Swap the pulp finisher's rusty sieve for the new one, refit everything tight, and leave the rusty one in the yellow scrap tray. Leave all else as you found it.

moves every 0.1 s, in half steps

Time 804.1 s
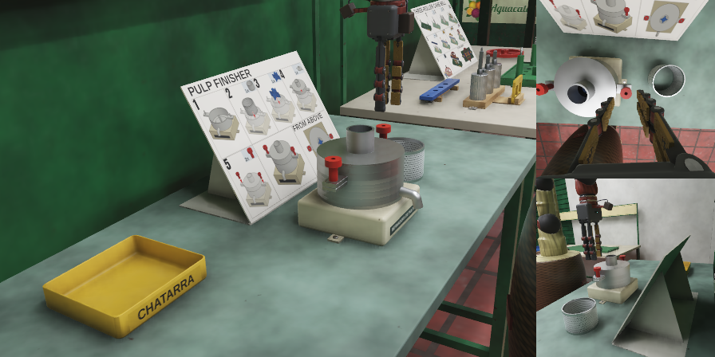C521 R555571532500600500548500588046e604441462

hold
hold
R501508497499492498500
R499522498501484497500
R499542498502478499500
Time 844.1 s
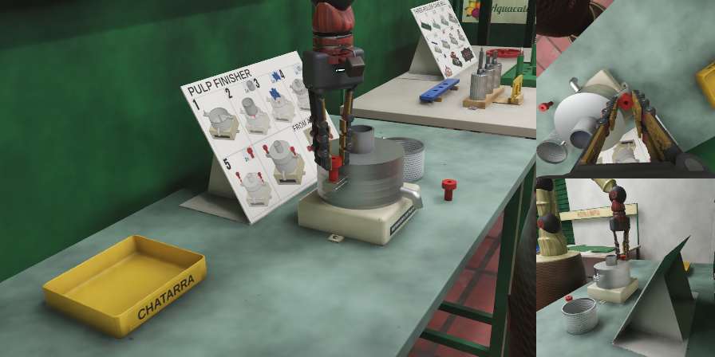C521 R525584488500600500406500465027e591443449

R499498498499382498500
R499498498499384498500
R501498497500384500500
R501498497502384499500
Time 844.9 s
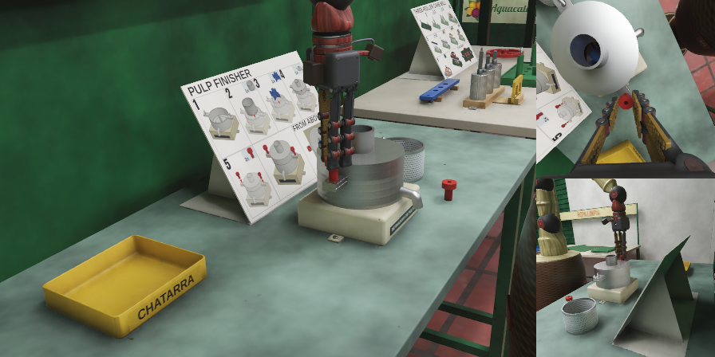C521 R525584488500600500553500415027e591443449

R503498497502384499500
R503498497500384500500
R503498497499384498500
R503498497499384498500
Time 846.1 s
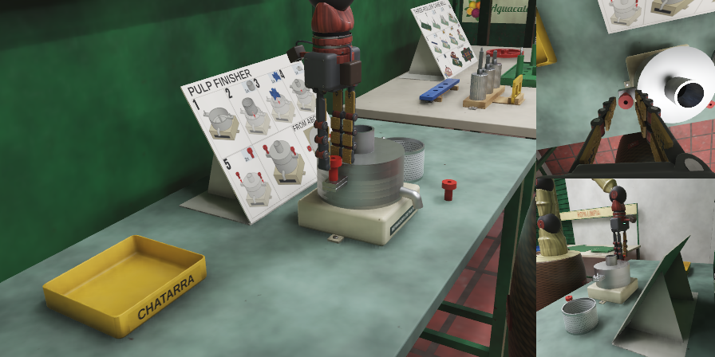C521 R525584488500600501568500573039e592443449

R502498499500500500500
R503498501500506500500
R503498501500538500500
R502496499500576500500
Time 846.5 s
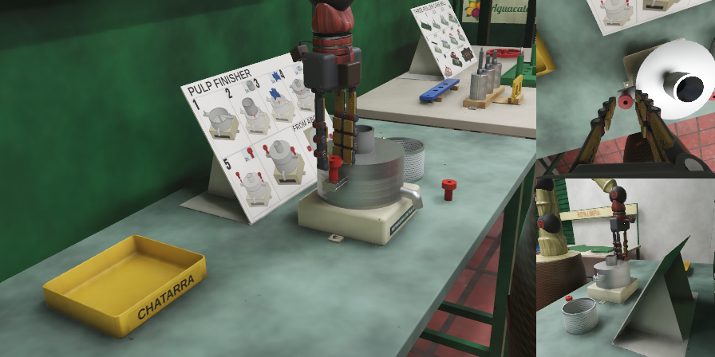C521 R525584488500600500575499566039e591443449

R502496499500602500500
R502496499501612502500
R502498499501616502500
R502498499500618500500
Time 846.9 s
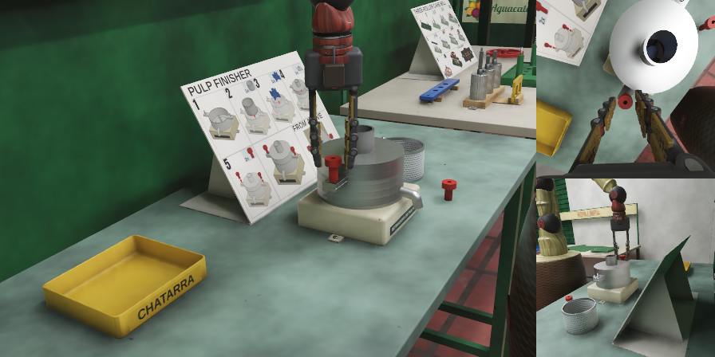C521 R525584488500600500600500495039e592443449

R503496501500616500500
R503496501500616500500
R502498499501616502500
R502498499501616502500
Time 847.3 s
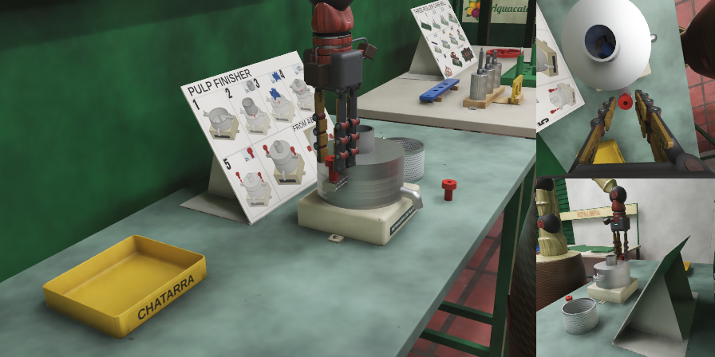C521 R525584488500600500556500417039e591443449

R502496499500616500500
R504496499500618500500
R502498499500618500500
R502498499501616502500
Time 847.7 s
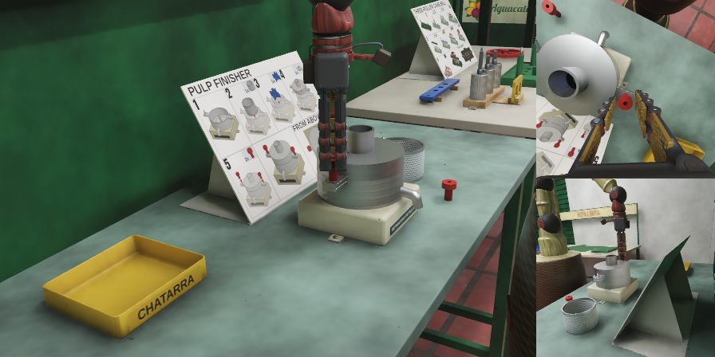C521 R525584488501600500476500403039e591443449

R502496499501616502500
R504496499500616500500
R502496499500616500500
R503498501501616502500
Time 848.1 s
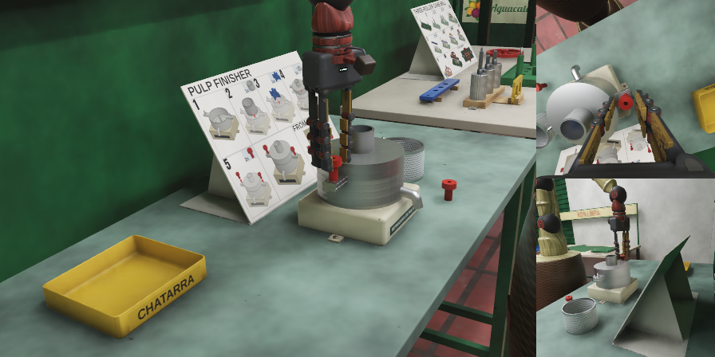C521 R525584488501600500412501452039e592443449

R502498499501616502500
R502496499500616500500
R502496499500616500500
R502498499501616502500
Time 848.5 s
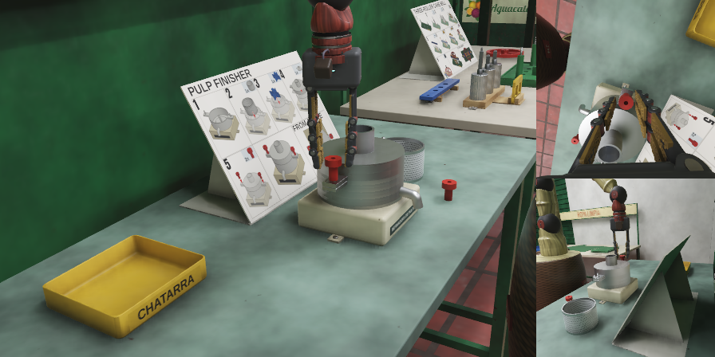C521 R525584488501600500405501532039e591443449

R502498499501618502500
R502496499501616502481
R502496499500606500500
R502496499500590500500
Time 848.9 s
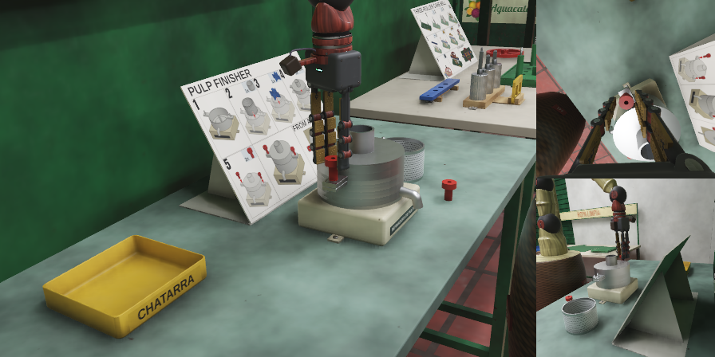C521 R525584488501600500456500590037e592443449

R502496499501554502500
R503496501501522502500
R504498499
hold
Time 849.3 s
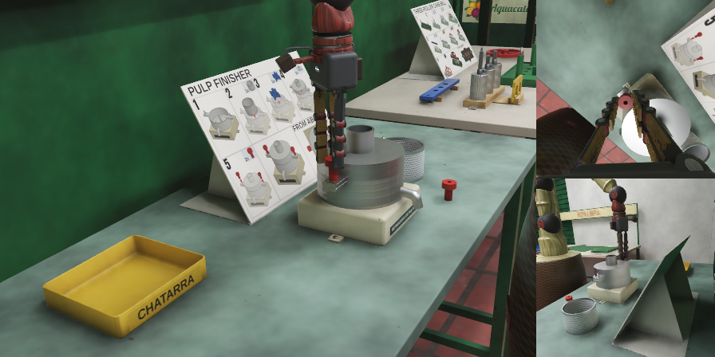C521 R525584488500600500471500596028e592443449

hold
R504498499500498500490
hold
hold
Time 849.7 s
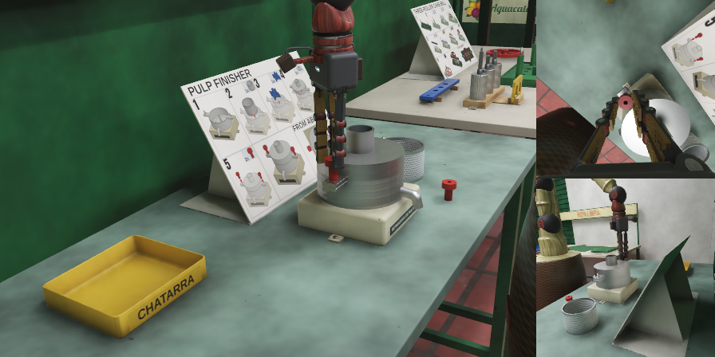C521 R525584488500600500471500596027e592443449

R504498499499462498500
R502498499499422498500
R502498499499396498500
R502498499500388500500
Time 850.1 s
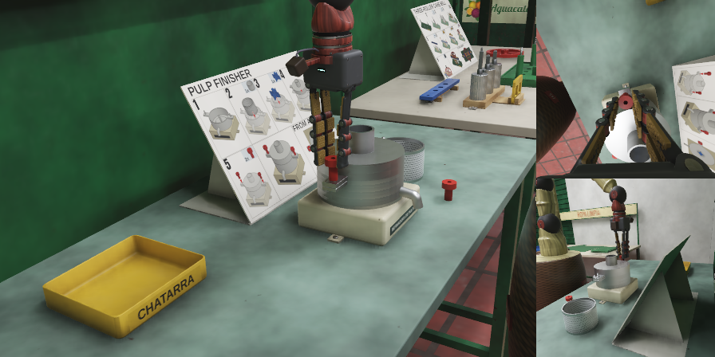C521 R525584488500600500425500566027e592443449

R504498499500384500500
R503498497499382498500
R503498497499382498500
R503498497499384498500
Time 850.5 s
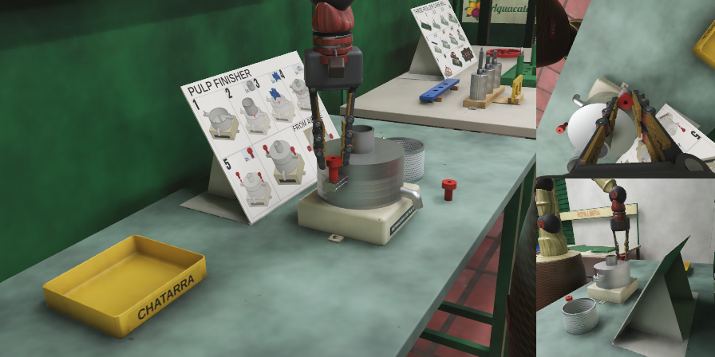C521 R525584488500600500401500489027e592443448

R503498497499384498500
R503498497499384498500
R504498499499384498500
R504498499501384497500
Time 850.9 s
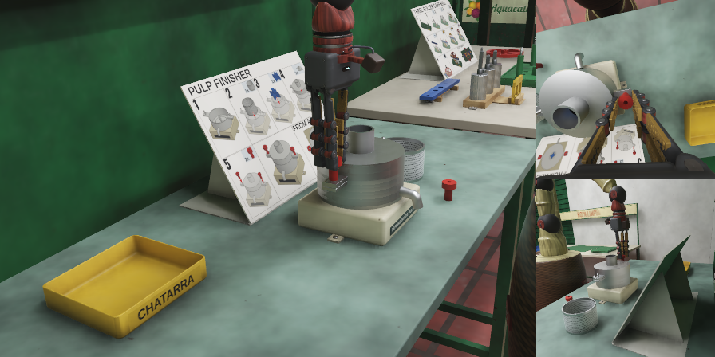C521 R525584488499600500433500426027e592443449

R504498499501382497500
R504498499501382497500
R504498499501384497500
R504498499501384497500
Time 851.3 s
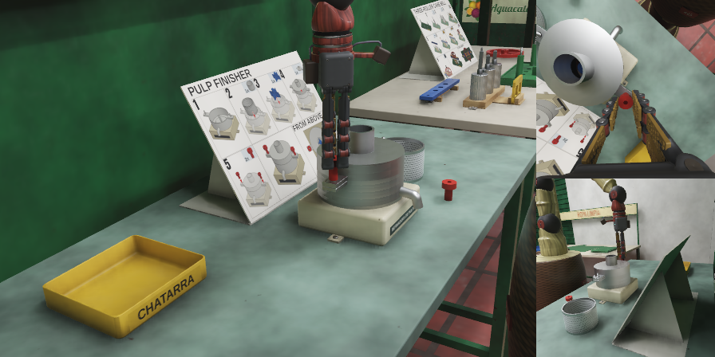C521 R525584488500600500520500402027e592443449

R504498499501382497500
R504498499501382497500
R504498499502384499500
R504498499502384499500
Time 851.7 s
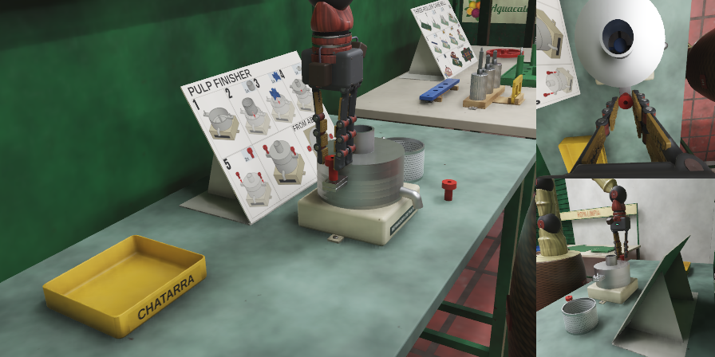C521 R525583488500600500586500448027e592443449

R504498499502384499500
R504498501500384500500
R504498501500384500500
R504498501500384500500
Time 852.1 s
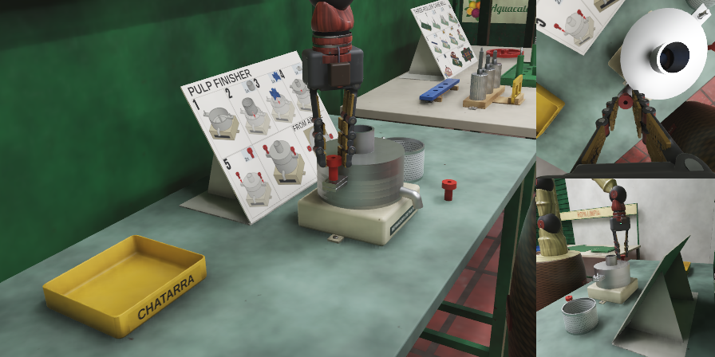C521 R525583488500600500596500528027e592443449

R504498499502392499500
R504500499502410499512
R502498499500446500500
R502498499499478498500
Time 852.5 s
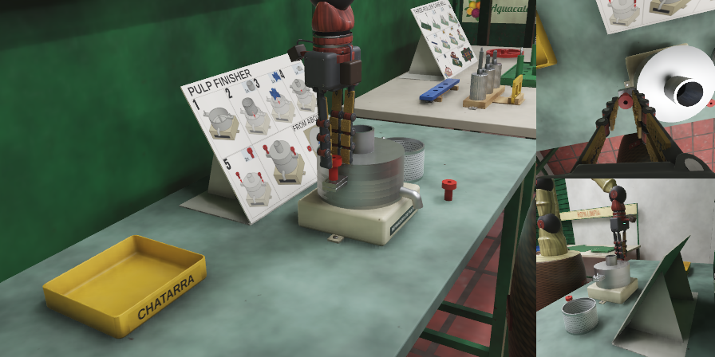C521 R525583488500600500569500573028e592443448

hold
hold
hold
R503498501501508502500
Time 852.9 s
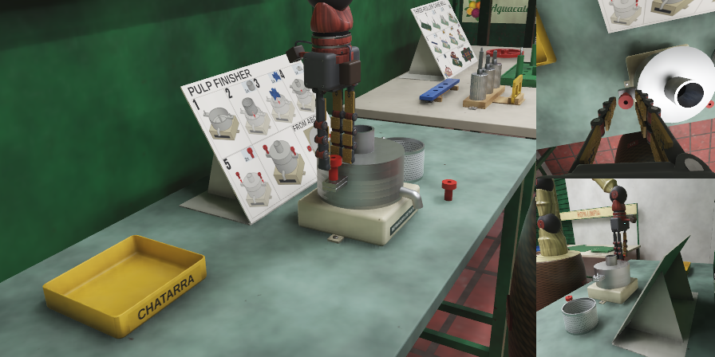C521 R525584488501600500568499573039e591443449

R503498501501540502500
R504496499501576502500
R502496499500600500500
R502496499500612500500
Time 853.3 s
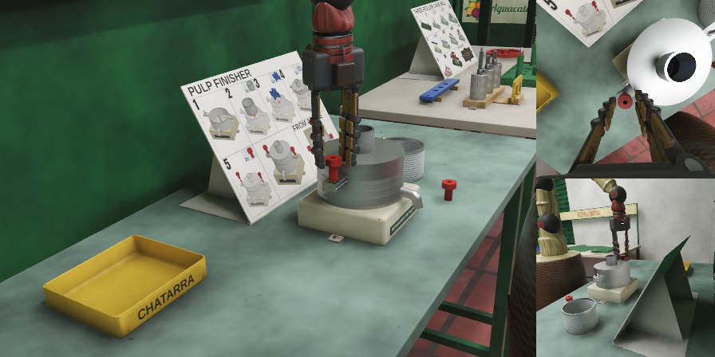C521 R525584488501600500596499526039e592443448

R502498499500616500500
R502498499501616502500
R502498499501616502500
R502496499500616500500
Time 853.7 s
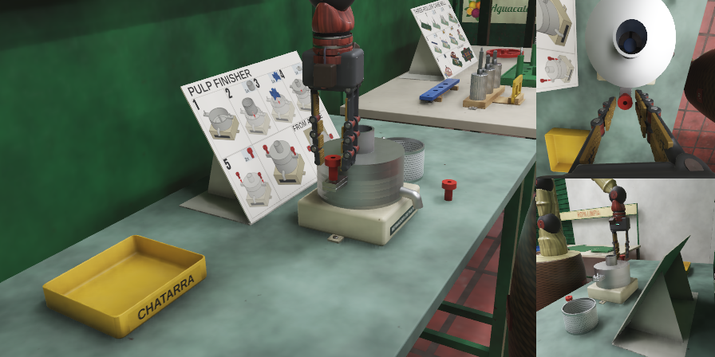C521 R525584488500600500585500447039e592443448

R502496499500616500500
R502496499500618500500
R503498501501618502500
R503496501501616502500
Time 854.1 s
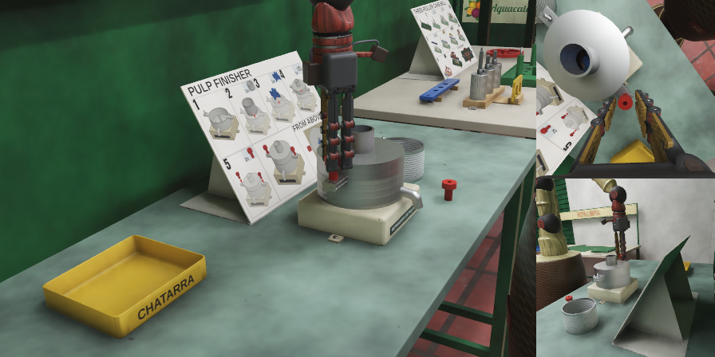C521 R525584488500600500517500401039e592443449

R502496499500616500500
R502496499500616500500
R502498499500616500500
R502498499501616502500
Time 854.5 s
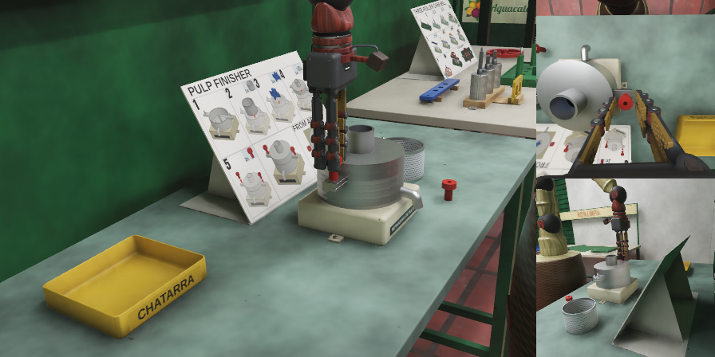C521 R525584488501600500439501421039e592443449

R502498499501616502500
R502496499501616502500
R502496499500616500500
R502496499500618500500
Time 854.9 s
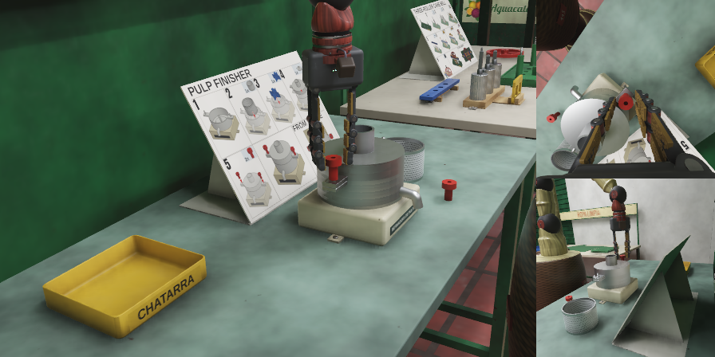C521 R525584488501600500400501491039e592443448

R502498499500618500500
R503498501501616502500
R504498501501616502500
R504496499501614502481
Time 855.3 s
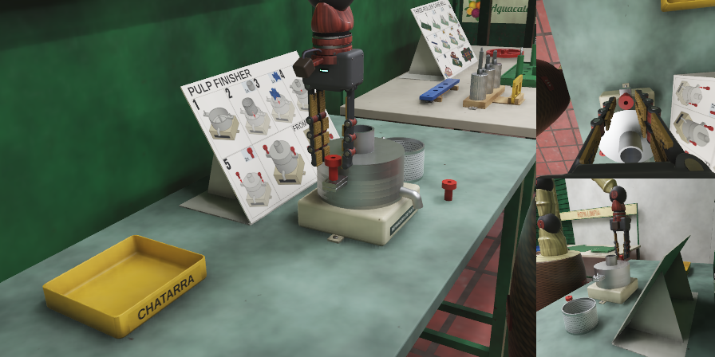C521 R525584488501600500420500560039e592443449

R502496499501606502500
R502498499500590500500
R502498499500556500500
hold
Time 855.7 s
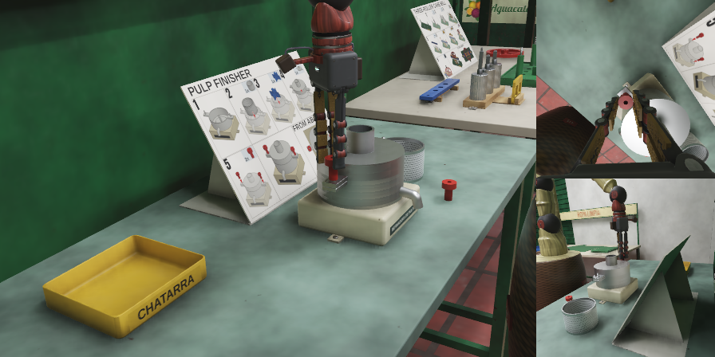C521 R525584488501600500471500596029e592443449

hold
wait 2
R502496499500500500490
hold
hold
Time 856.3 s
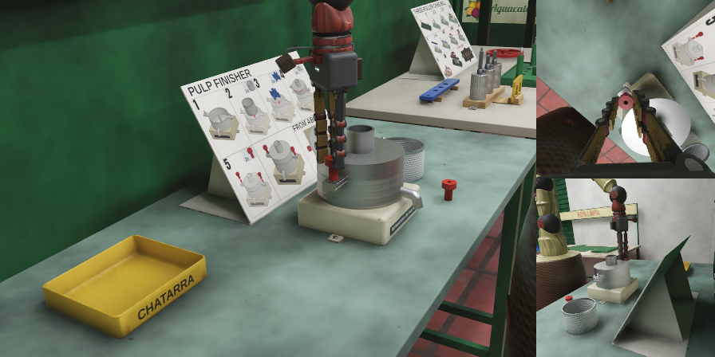C521 R525584488501600500471500596028e592443449

R502496499500460500500
R502496499500420500500
R502496499500396500500
R502496499500388500500
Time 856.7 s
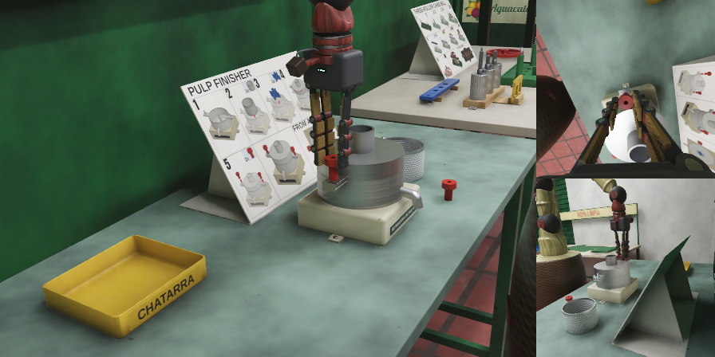C521 R525584488500600501425500566027e592443448

R502496499500384500500
R501496497499384498500
R501496497499384498500
R503496497499384498500
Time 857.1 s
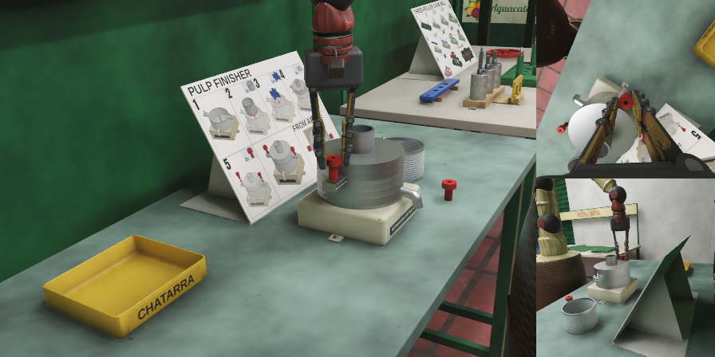C521 R525584488500600501401500489027e592443448

R503496497499384498500
R503496497499382498500
R503498497499382498500
R503498497499384498500
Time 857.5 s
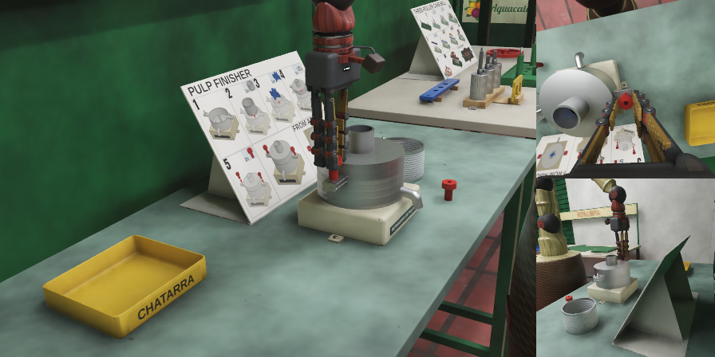C521 R525584488499600500433500426027e592443448

R503498497501384497500
R503498497501384497500
R503498497501384497500
R505498496501384497500
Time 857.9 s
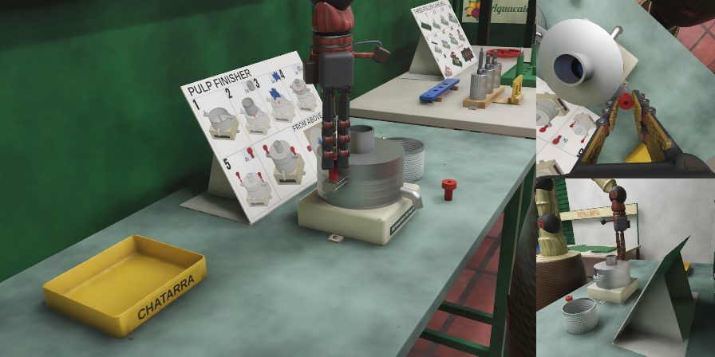C521 R525584488500600500519500402027e592443449

R506498498501382497500
R506498498501382497500
R506498498499384498500
R506498498499384498500
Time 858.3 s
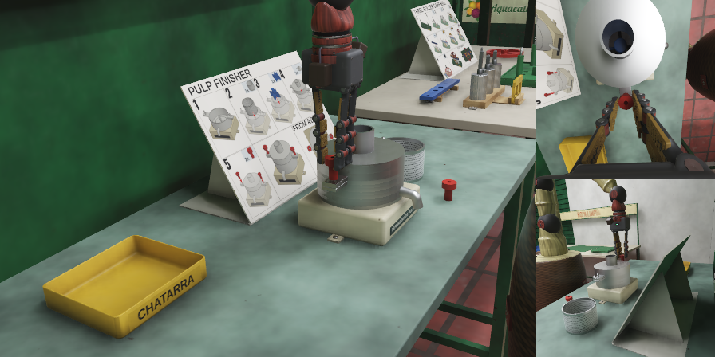C521 R525584488500600500586500448027e592443448

R506498498499384498500
R506498498501382497500
R504498499501382497500
R504498499499386498500
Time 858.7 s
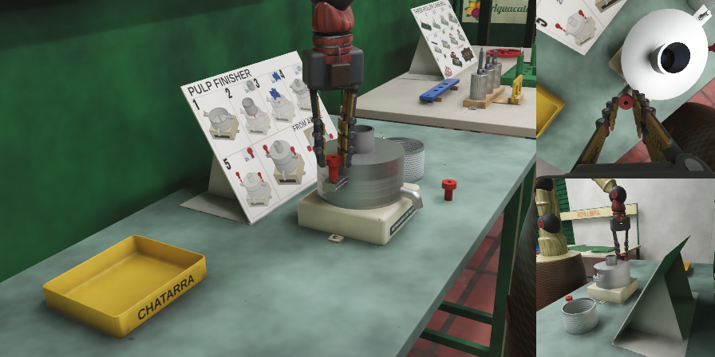C521 R525584488500600500596500529027e592443448

R504498501499394498500
R504498501501410497512
R504498501501444497500
Re487494506
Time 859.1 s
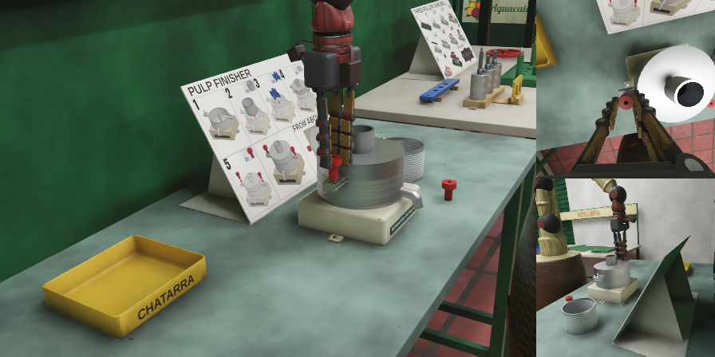C521 R525584488500600500568500573029e592443448

hold
R502498499500500500500
hold
R502496499500506500500
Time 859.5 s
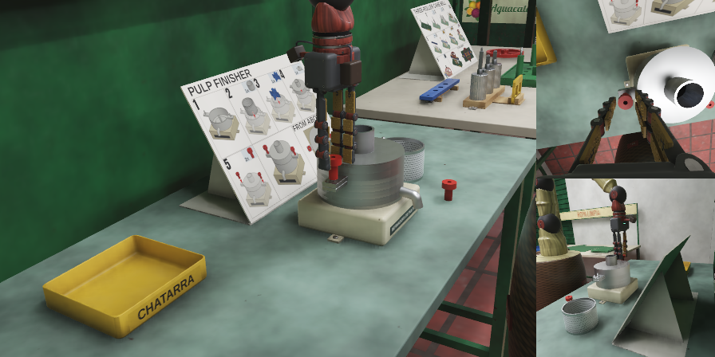C521 R525584488500600500568500573039e591443449

R502496499500540500500
R502496499501576502500
R502498499501602502500
R502498499500612500500
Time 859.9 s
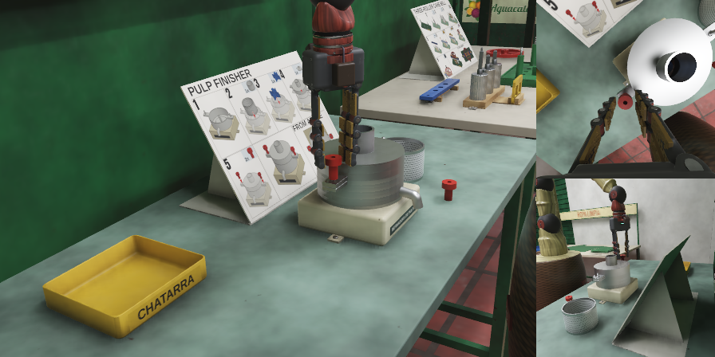C521 R525584488500600500597500526039e592443449

R502498499500616500500
R502496499500616500500
R502496499500616500500
R503496501500616500500
